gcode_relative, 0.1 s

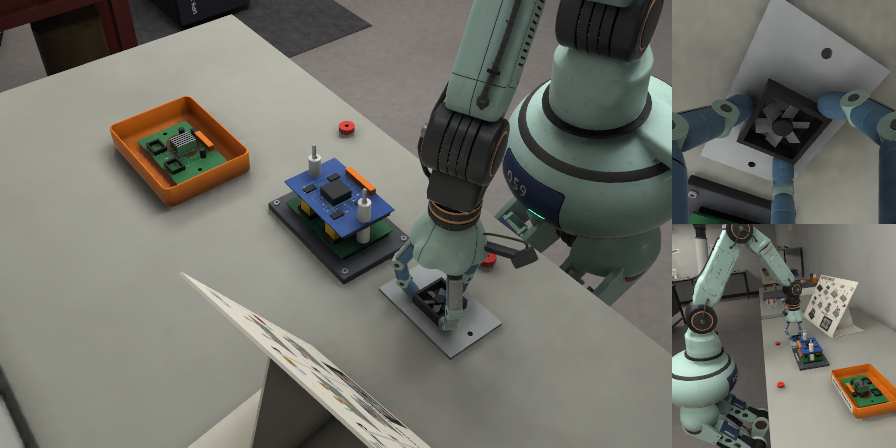R 356 181 21, 1 0 -100, 99 13 1, 54, tips 0 -33 146, 31 18 147, -31 17 147. Base. Camera 751 629 732, -34 -63 -70, -88 48 0

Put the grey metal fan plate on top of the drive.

G91 G1 X0.0 Y0.0 Z0.0 A0.0 B0.0 C0.0 S39.5
M100 (thumb) 0.0 -1.3 -0.9
M100 (index) -1.2 -0.5 -1.1
M100 (middle) 0.8 -0.6 -1.2
